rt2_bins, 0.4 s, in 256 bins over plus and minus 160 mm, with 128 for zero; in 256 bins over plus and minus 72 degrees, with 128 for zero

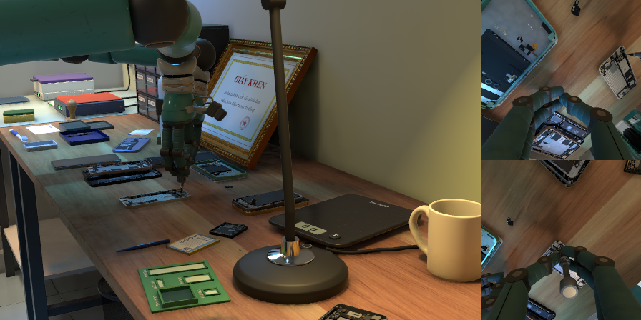R 514 -96 66, 0 0 -100, -72 -70 0, 4, tips 0 -10 145, 12 10 146, -12 13 146. L 563 42 38, -28 -12 -95, -70 -65 29, 0, tips 0 6 145, 12 -4 146, -12 -3 146. Base. Camera 71 -1256 391, 43 87 -25, 89 -45 -2

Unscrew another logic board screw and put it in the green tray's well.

0 128 128 126 128 128 128 255 128 128 128 128 128 128 128 128 128 128 128 128 128 128 128 255 128 128 128 128 128 128 128 128 128 128 128 128
